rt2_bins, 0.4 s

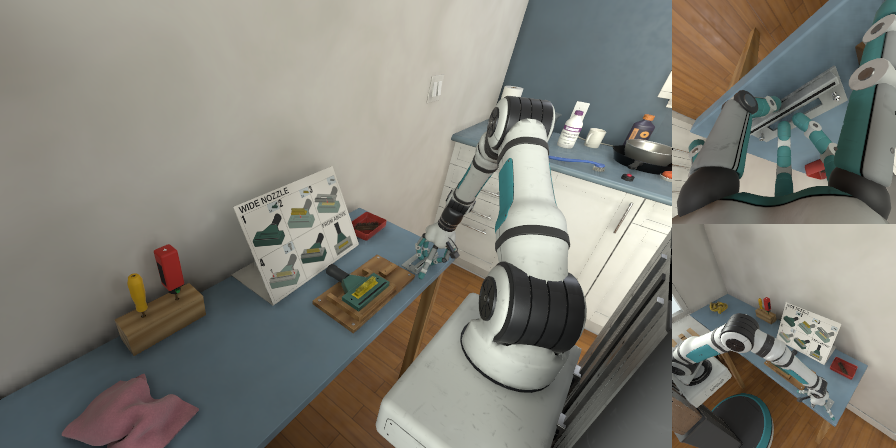R 406 -490 26, 21 0 -98, 98 -2 21, 23, tips 0 -20 147, 112 -36 130, 11 16 147, -11 15 147, -113 -37 129. Base. Camera 49 496 753, 52 -67 -53, -75 -65 8

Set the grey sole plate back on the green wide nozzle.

0 128 128 123 128 128 128 255 128 132 128 128 128 128 125 124 128 131 124 128 128 128 128 128 128 128
